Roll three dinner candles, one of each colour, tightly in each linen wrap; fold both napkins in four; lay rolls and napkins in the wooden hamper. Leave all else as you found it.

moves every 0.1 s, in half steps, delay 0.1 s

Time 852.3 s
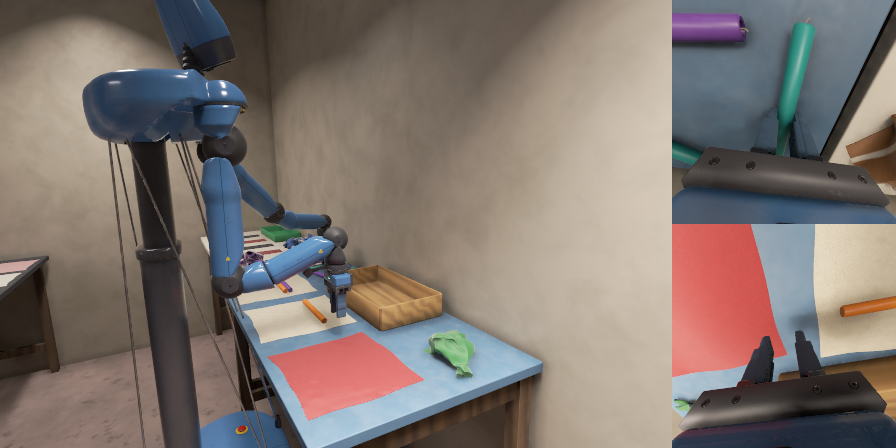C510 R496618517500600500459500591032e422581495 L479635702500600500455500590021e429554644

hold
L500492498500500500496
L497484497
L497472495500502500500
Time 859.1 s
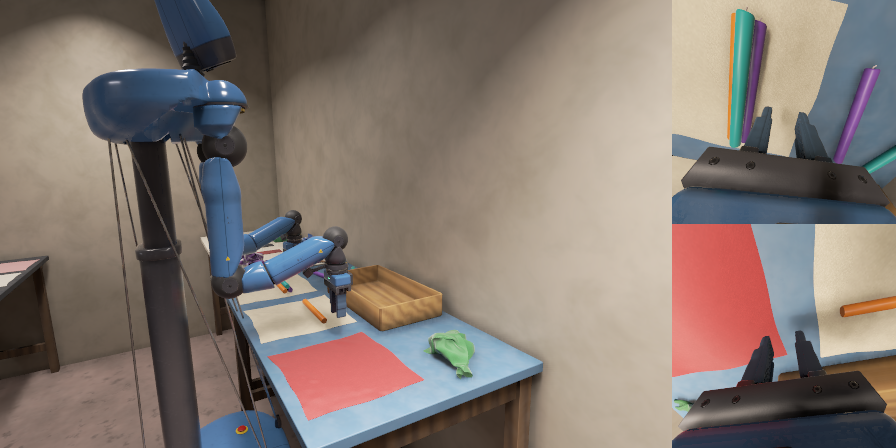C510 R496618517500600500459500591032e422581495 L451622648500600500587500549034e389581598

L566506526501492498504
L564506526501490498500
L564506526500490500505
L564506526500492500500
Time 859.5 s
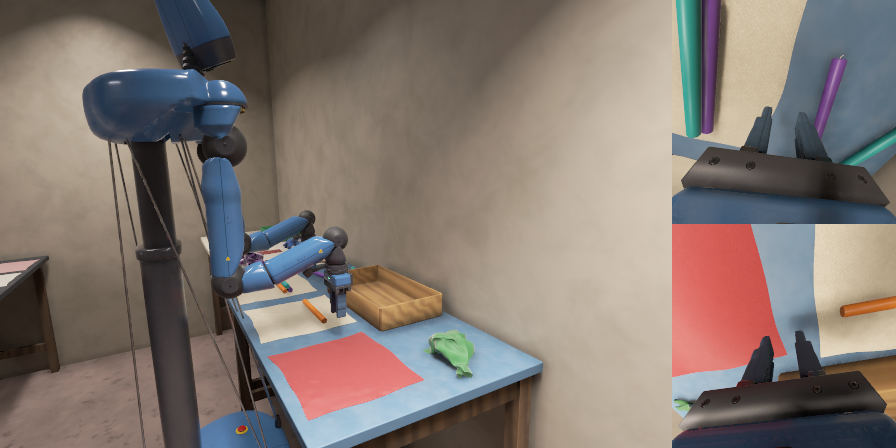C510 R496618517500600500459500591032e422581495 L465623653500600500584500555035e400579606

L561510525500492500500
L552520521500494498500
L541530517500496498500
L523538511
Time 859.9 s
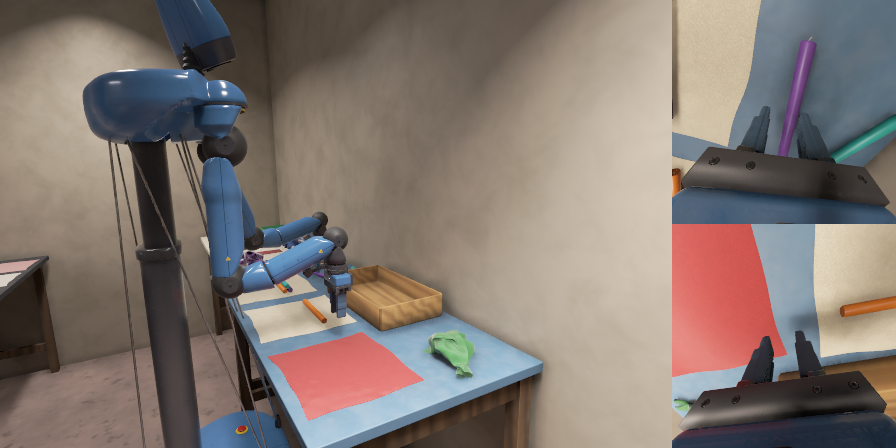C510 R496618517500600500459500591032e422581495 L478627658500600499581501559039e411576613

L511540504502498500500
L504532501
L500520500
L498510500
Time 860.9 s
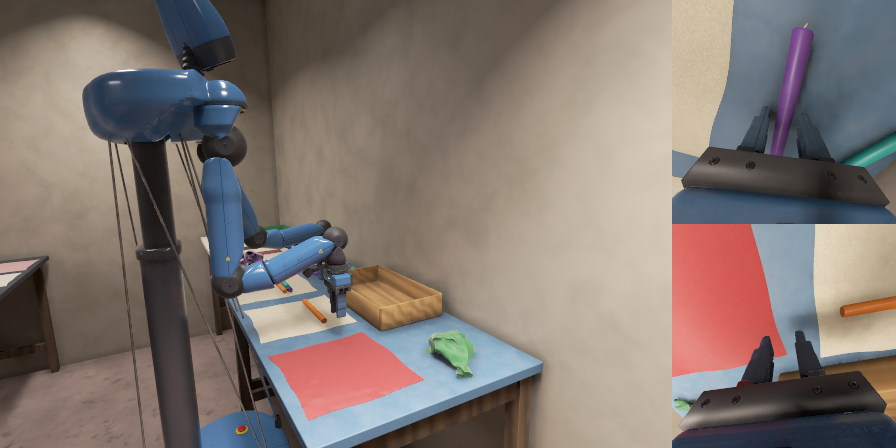C510 R496618517500600500459500591032e422581495 L480635660500600500580500560035e414574615

hold
L500500500500500500496
hold
L498498500500500500496
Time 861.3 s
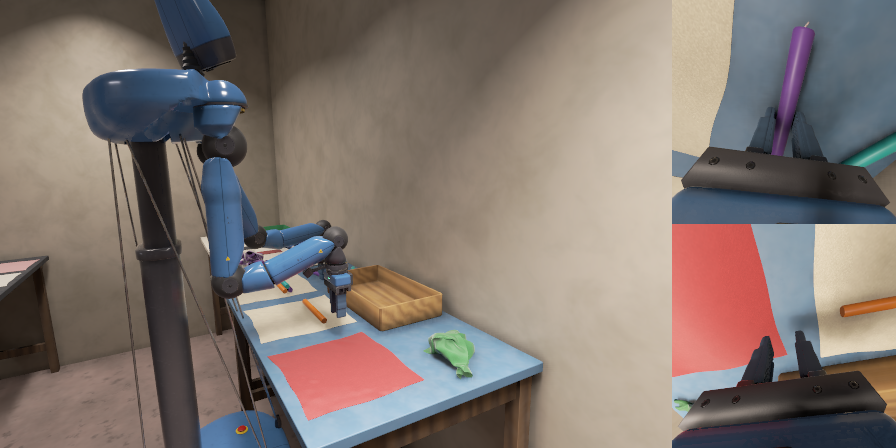C510 R496618517500600500459500591032e422581495 L480635659500600500580500560027e414574615

hold
L500500500500500500496
hold
L500500500500500500496
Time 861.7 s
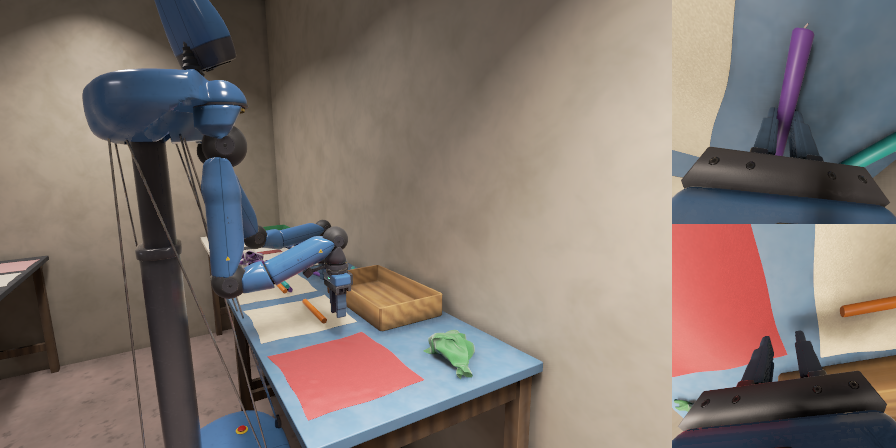C510 R496618517500600500459500591032e422581495 L480635659500600500580500560021e414574615

hold
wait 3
L500492500
L495482497
L489472490500502498500
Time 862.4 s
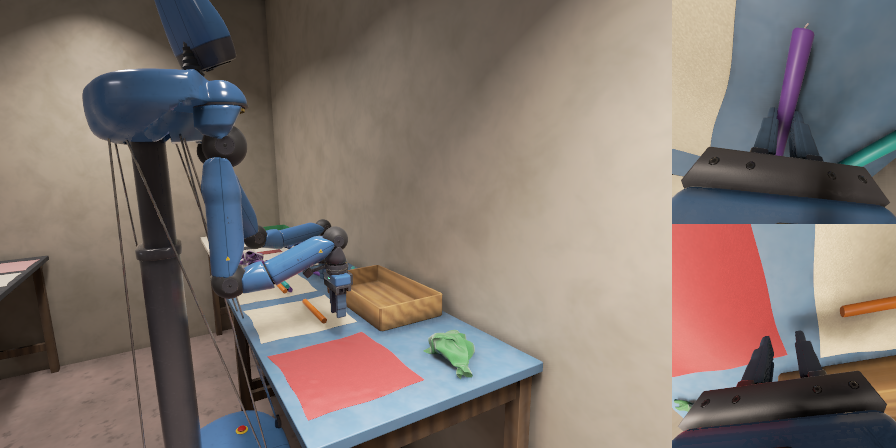C510 R496618517500600500459500591032e422581495 L480634659500600500580500560020e414575615

L480468484500504500500
L469470472500506500500
L460476460500508500500
L454486451498510500500
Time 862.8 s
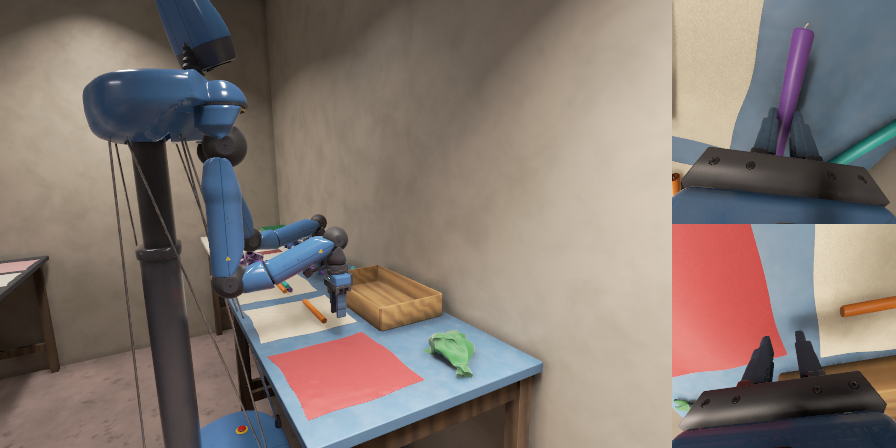C510 R496618517500600500459500591032e422581495 L475628655501600500582499557020e409577611

L450494446498512500500
L450498444500512500500
L452498443500512500500
L464498441500510500500
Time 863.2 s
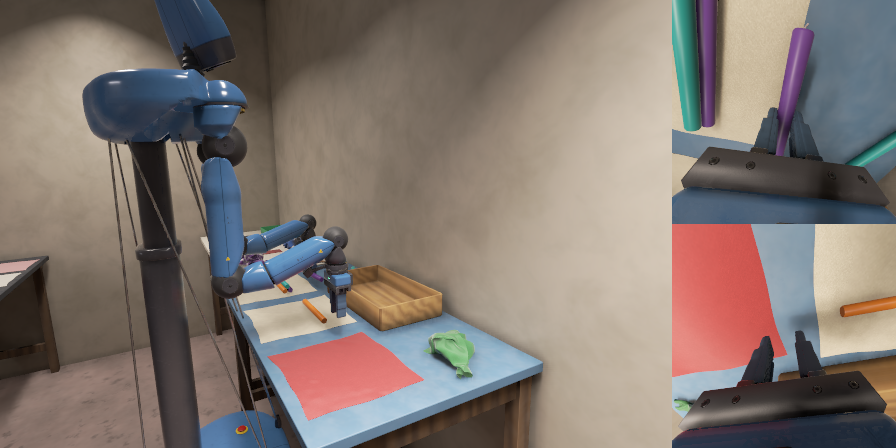C510 R496618517500600500459500591032e422581495 L464626643501600500587499550020e397580603

L479498437498508500500
L496498431499506502500
L508500428
R500500500 L516500428500502500500
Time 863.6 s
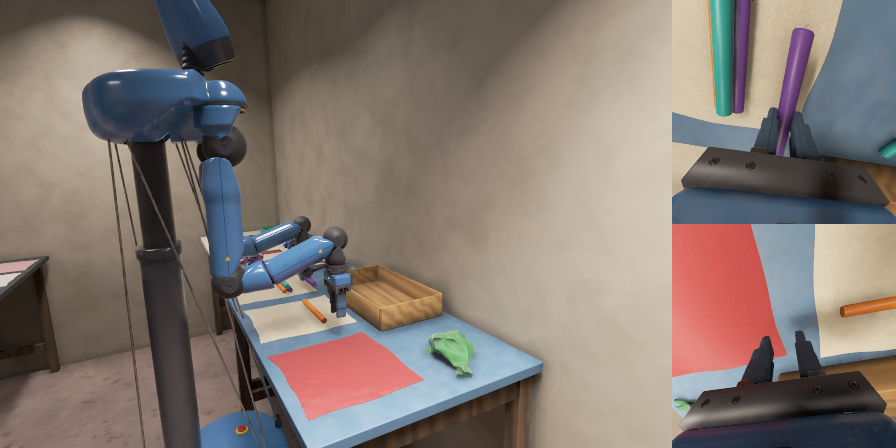C510 R496618517500600500459500591032e422581495 L460626628500600500589500545020e389581597

L520500428
L520500426498502499500
L520500426
L520498428498502500500
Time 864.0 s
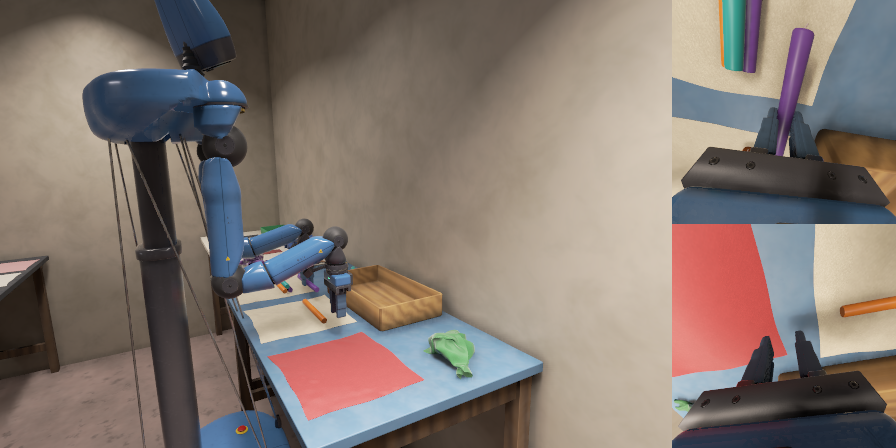C510 R496618517500600500459500591032e422581495 L464626612500600500590500544020e387581596

L520498428500502500500
L520500426500502500500
L518500426
L512498427498502499500
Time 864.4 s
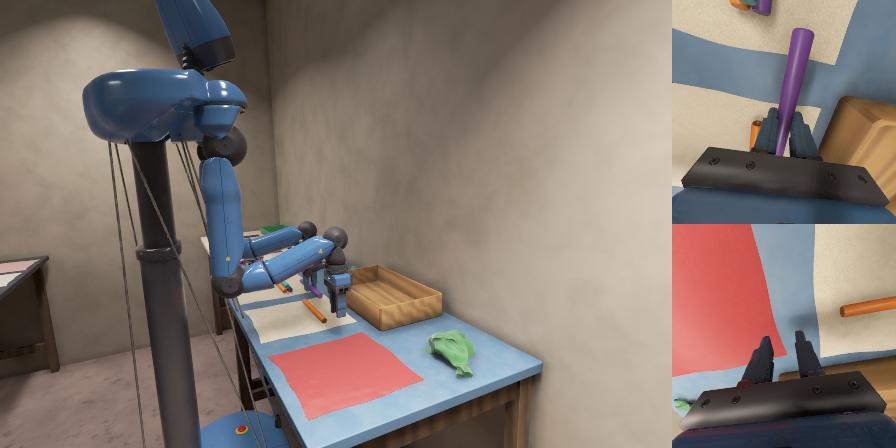C510 R496618517500600500459500591032e422581495 L469626596500600501591500542020e389581596

L506500427
L497500425
L491500424
L487500425
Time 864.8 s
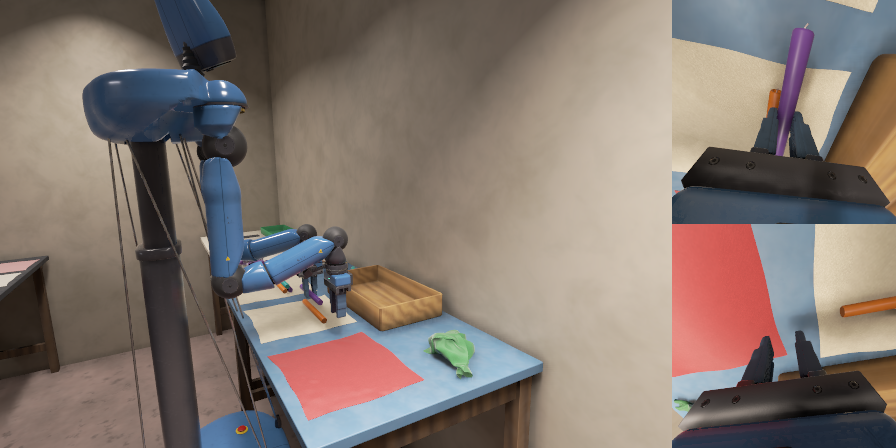C510 R496618517500600500459500591032e422581495 L469626579501600500591499541020e391581595

L485502427
L487508435
L489518445
L491528461
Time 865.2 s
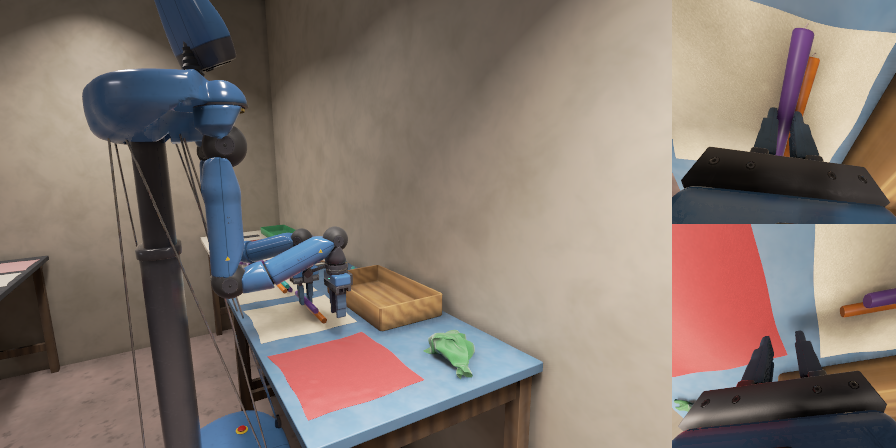C510 R496618517500600500459500591032e422581495 L466628564501600500591499541020e392581594

L495532477
L498528490
L500520498
L500510500
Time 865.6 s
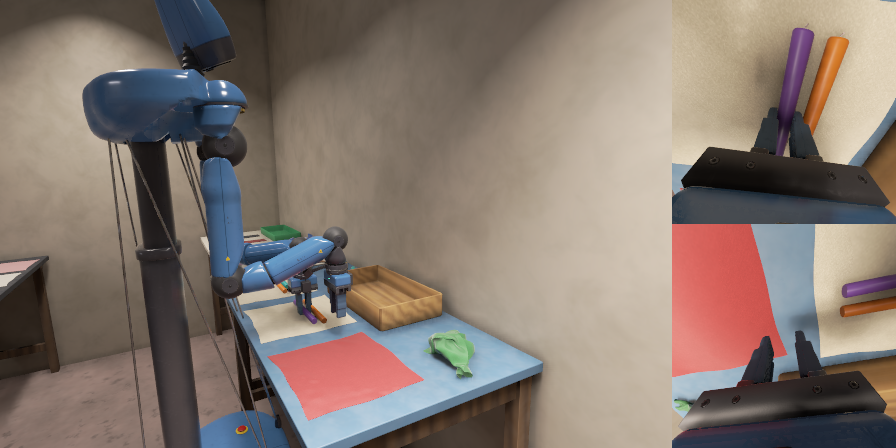C510 R496618517500600500459500591032e422581495 L465634560501600500591499542020e392581593

hold
L500500500
hold
L500500500500500500510
L500500500500500500509
L498500499
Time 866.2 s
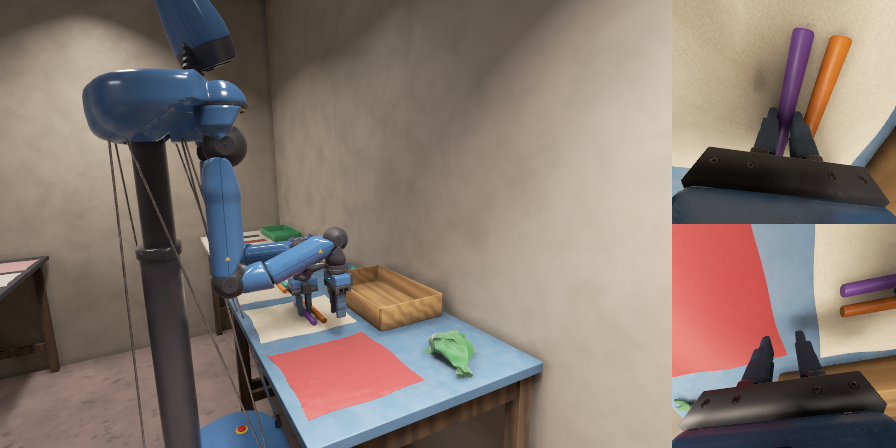C510 R496618517500600500459500591032e422581495 L465635560501600500591499541020e392581593

hold
L496500499
hold
hold
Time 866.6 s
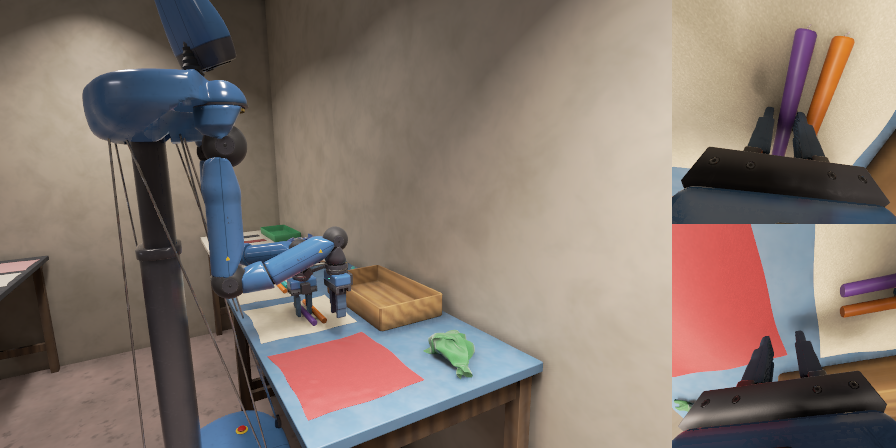C510 R496618517500600500459500591032e422581495 L464635559501600500591500541029e392581593

hold
L500492500
L500482500
L502474500
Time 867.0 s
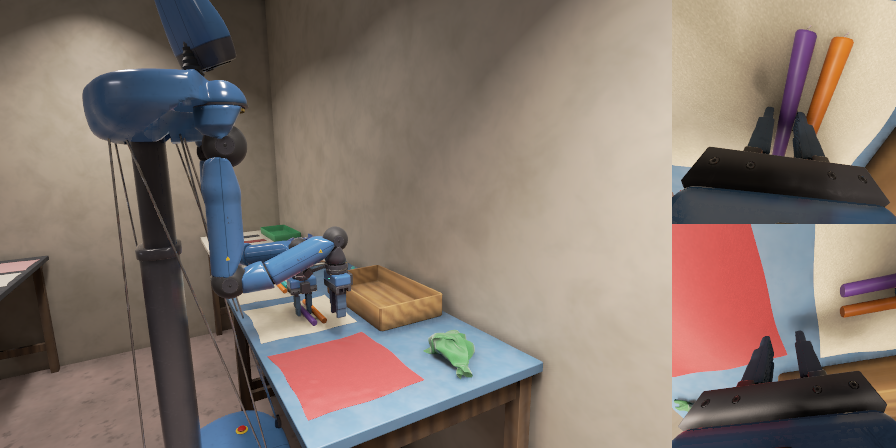C510 R496618517500600500459500591032e422581495 L464634559501600500591499541029e392581593

L502470501500500502513
L507478503
L511488504500500500528
L514494505
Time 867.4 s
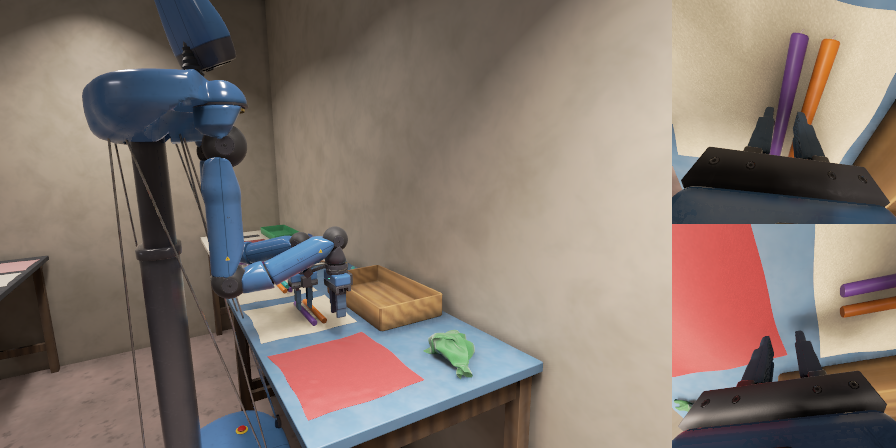C510 R496618517500600500459500591032e422581495 L466629560500600500591500542029e393581593

L514498507500500500540
L514502507
L512506506
L507516503
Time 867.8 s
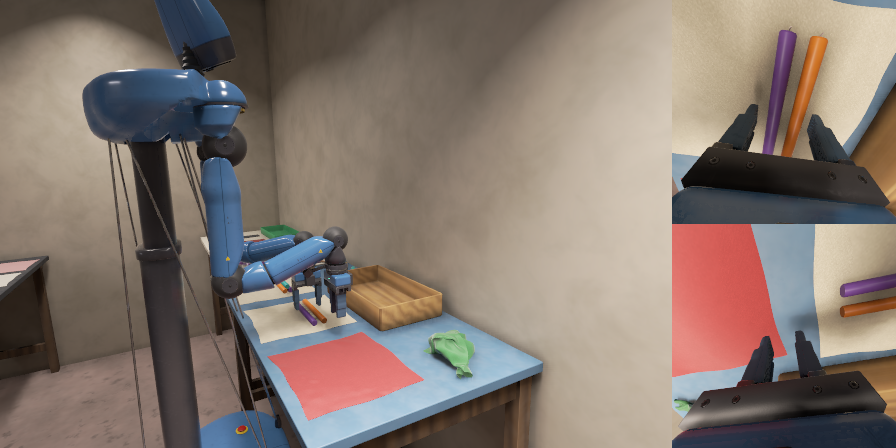C510 R496618517500600500459500591032e422581495 L469629561500600500591500542070e395580592

L502524501
L500524500
L500518500
L500510500
